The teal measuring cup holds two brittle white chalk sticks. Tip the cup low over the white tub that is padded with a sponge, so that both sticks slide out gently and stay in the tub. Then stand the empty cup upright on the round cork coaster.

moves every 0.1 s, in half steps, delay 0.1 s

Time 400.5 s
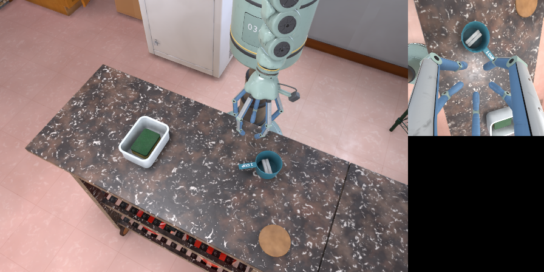C558 R538702384483596476402481494062t500462692i534489692m522530691r478530691l466489692e540576410

R540538502479500532500
R539538501476498530500e571590497
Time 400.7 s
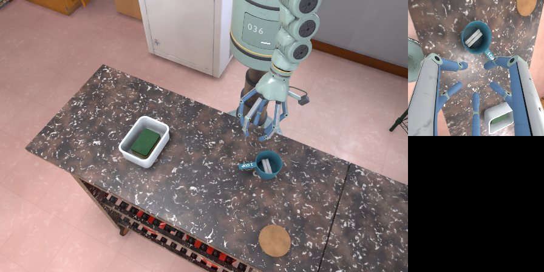C558 R542706384472591470405470496063t500462692i535489692m522530691r478530691l465489692e545585410

R532532501478496524500
R522522496482496514500
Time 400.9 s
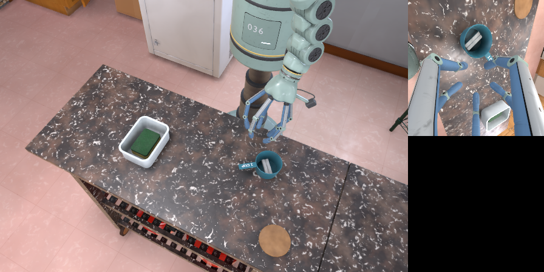C558 R545709383464585461408460498063t500462692i535489692m522530691r478530691l465489692e552593410

R510514500491498506500
R504506501
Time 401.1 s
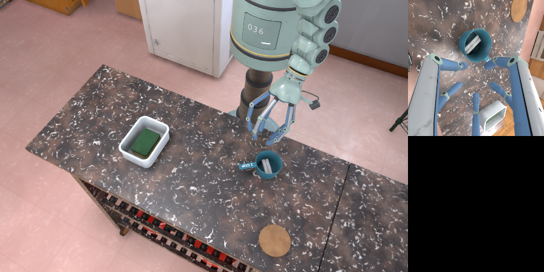C558 R546710383463583458409458498063t500462692i535489692m522530691r478530691l465489692e555597410

R503502500499500502500
R500500500
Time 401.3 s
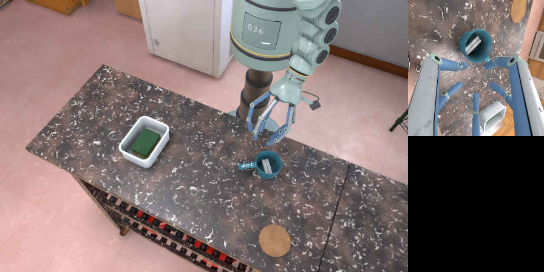C558 R546710383462583458409458498063t500462692i535489692m522530691r478530691l465489692e555597410

hold
R500510497
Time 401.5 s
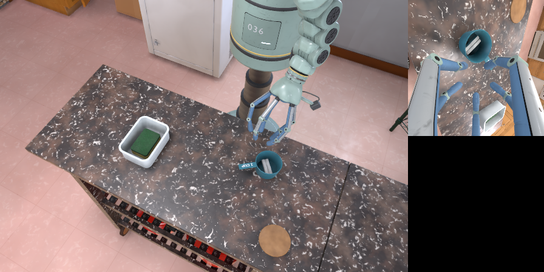C558 R546710383462582458409458498063t500462692i535489692m522530691r478530691l465489692e555597410

R502528494
R501544491
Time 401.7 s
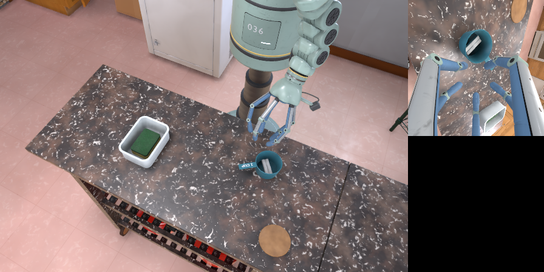C558 R546713383462582458409458498063t500462692i535489692m522530691r478530691l465489692e556600409

R499554487
R499554487
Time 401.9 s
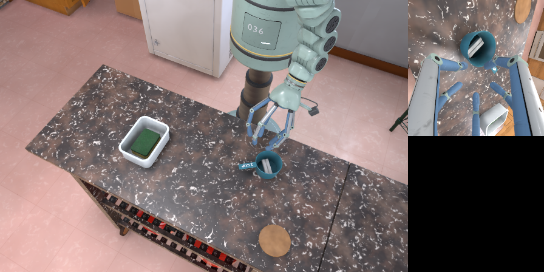C558 R546719381462583458409458499063t500462692i535489692m522530691r478530691l465489692e559604408

R499546487t500501500i499500500l501500500
R497536490t500506500i495502500m497496500r503496500l505502500
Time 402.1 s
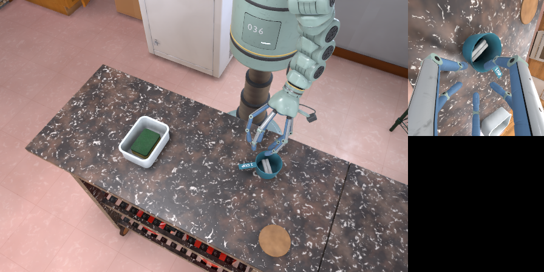C558 R546724380462582458410457499063t500463692i535489692m522530691r478530691l465489692e562609407

R499524494
R499512494t500506500i495502500m497496500r503496500l505502500
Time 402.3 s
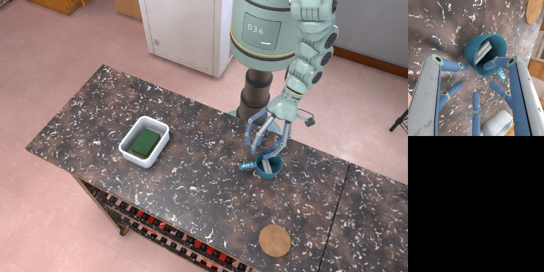C558 R546727379462582458409458498054t500467692i531490692m520527691r480527691l469490692e563611407

Rt500504500i496501500m497496500r503496500l504501500
Rt500501500i498501500m499499500r501499500l502501500
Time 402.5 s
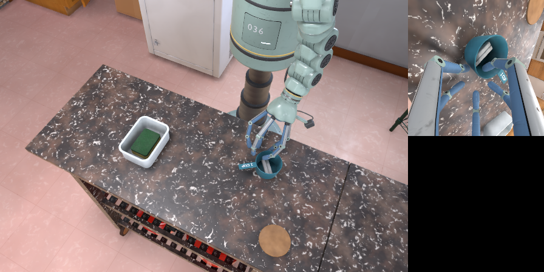C558 R546727379462582458409458498048t500471692i528491692m518525691r482525691l472491692e563611407

Rt500506498i492503498m496494498r504494498l508503498
Rt500503500i497501500m499498500r501498500l503501500
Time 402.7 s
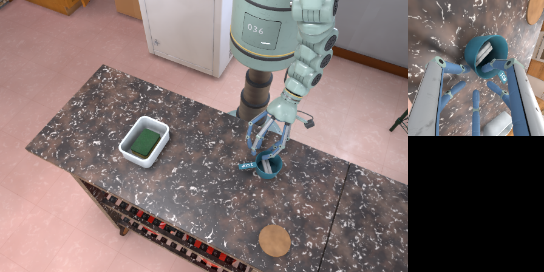C558 R546727379462582458409458498045t500472691i526492691m517523691r483523691l474492691e563611407

Rt500508500i494502500m496495500r504495500l506502500
Rt500510501i491503501m495493501r505493501l509503501
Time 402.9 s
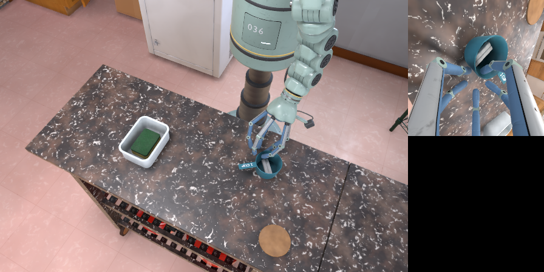C558 R546727379462582458409458498039t500476691i523492691m515521691r485521691l477492691e563611407

Rt500510500i490503500m494491500r506491500l510503500
Rt500505500i499500500m497496501r503496501l505502500
